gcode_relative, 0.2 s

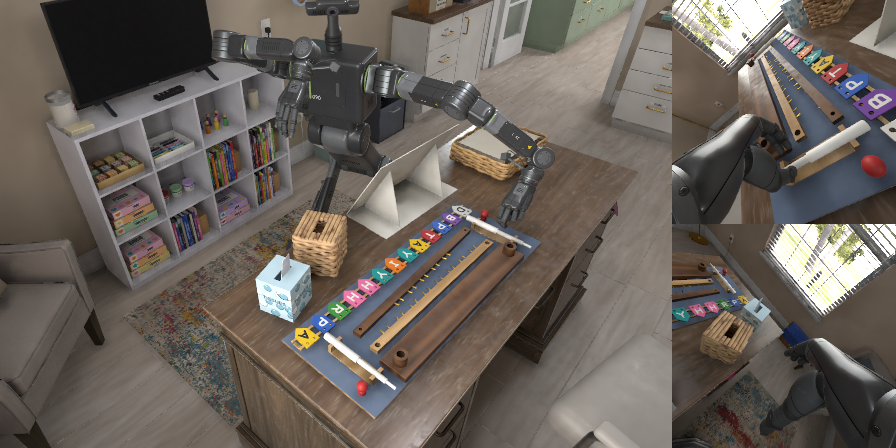R 430 76 1148, 0 0 -100, 100 0 0, 96, tips 15 -12 123, 21 106 124, 4 106 125, -13 107 122, -28 104 102. L 270 737 868, -1 0 -100, -95 30 0, 25, tips 15 -27 124, 23 -67 125, 7 -67 125, -10 -41 66, -21 -39 60. Base. Camera 1621 761 1838, -71 -33 -62, -42 91 -1

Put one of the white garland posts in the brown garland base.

T1 G91 G1 X-0.2 Y-0.3 Z0.1
T2 G91 G1 X2.0 Y1.5 Z-13.7 A0.2 B-0.6 C-0.5 S25.5
